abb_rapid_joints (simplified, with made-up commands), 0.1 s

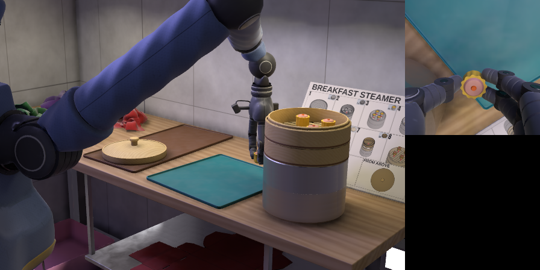R joints -4 129 -2 113 -67 32 96, 557 -625 919, 0 0 -100, 91 42 -1, 26, tips 0 -26 176, 15 23 178, -15 24 178. Torso joints 435. Base. Camera -1017 -1061 1455, 89 35 -28, 37 -93 0
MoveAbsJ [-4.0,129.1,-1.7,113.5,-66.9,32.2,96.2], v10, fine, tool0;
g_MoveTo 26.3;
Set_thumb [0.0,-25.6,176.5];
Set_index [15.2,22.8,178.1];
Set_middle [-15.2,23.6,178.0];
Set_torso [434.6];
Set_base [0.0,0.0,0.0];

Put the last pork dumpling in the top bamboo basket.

MoveAbsJ [-0.6,132.5,-1.9,112.7,-69.3,37.2,94.6], v400, fine, tool0;
g_MoveTo 11.5;
Set_thumb [0.0,-19.6,174.9];
Set_index [15.2,18.0,176.9];
Set_middle [-15.2,18.8,176.8];
Set_base [0.1,0.0,0.0];
